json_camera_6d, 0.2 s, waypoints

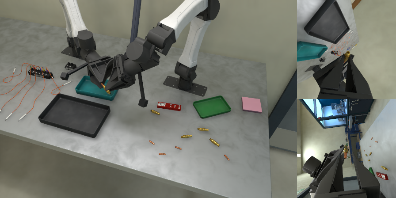R -174 -57 847, 59 63 -51, -11 68 72, 27. L -137 -35 820, -86 31 41, -49 -24 -84, 11. Camera 763, 0 -69 -73
{"right": {"position": [-0.174, -0.057, 0.847], "rotation": [-0.799, 0.372, -0.472, -0.107, 0.685, 0.721], "gripper": 0.027}, "left": {"position": [-0.137, -0.035, 0.820], "rotation": [0.167, 0.920, -0.354, -0.485, -0.236, -0.842], "gripper": 0.011}}

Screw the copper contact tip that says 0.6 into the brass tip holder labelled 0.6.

{"right": {"position": [-0.174, -0.058, 0.846], "rotation": [-0.796, 0.353, -0.492, -0.128, 0.697, 0.706], "gripper": 0.026}, "left": {"position": [-0.137, -0.035, 0.820], "rotation": [0.167, 0.920, -0.354, -0.485, -0.236, -0.842], "gripper": 0.006}}
